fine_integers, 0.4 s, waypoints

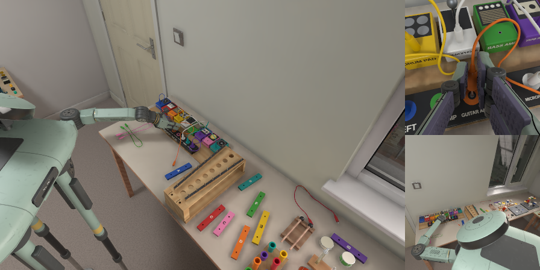R 740 -409 72, 41 -63 -66, -84 -54 0, 11. Base. Camera -392 -653 1108, 71 5 -70, 7 -100 -1
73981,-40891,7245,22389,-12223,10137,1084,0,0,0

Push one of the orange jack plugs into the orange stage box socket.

73042,-39365,7361,22880,-12497,9426,640,-16,-2,4
